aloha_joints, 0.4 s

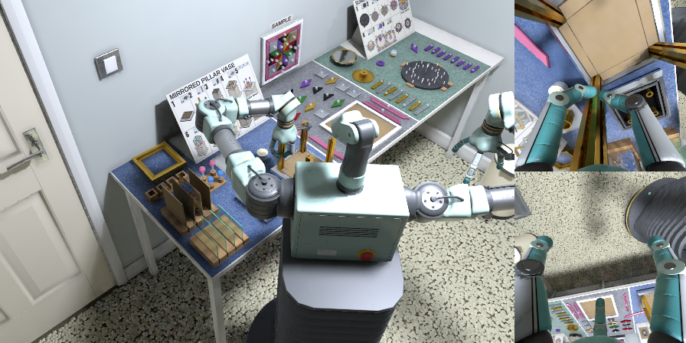R joints 120 88 -94 122 -132 144 70, 304 -451 255, 0 0 -100, 0 100 0, 142, tips 0 -82 147, 71 41 147, -71 41 147. L joints 91 34 -100 102 -121 96 -92, 494 154 84, 0 0 -100, -66 -75 0, 10, tips 0 6 145, 15 -7 146, -16 -8 145. Torso joints 314. Base. Camera -768 202 1329, 68 3 -73, 5 -100 1
[1.593, 0.597, -1.747, 1.784, -2.105, 1.684, -1.614, 0.07, 0.000, 0.006, 0.145, 0.015, -0.007, 0.146, -0.016, -0.008, 0.145, 2.093, 1.538, -1.641, 2.133, -2.306, 2.521, 1.214, 1.00, 0.000, -0.082, 0.147, 0.071, 0.041, 0.147, -0.071, 0.041, 0.147, 0.314, 0.000, 0.000, 0.000]

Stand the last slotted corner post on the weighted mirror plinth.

[1.559, 0.593, -1.756, 1.775, -2.126, 1.654, -1.600, 0.00, 0.001, -0.005, 0.139, -0.005, 0.002, 0.134, 0.002, 0.000, 0.135, 2.093, 1.539, -1.641, 2.133, -2.306, 2.521, 1.214, 1.00, 0.000, -0.082, 0.147, 0.071, 0.041, 0.147, -0.071, 0.041, 0.147, 0.314, 0.000, 0.000, 0.000]
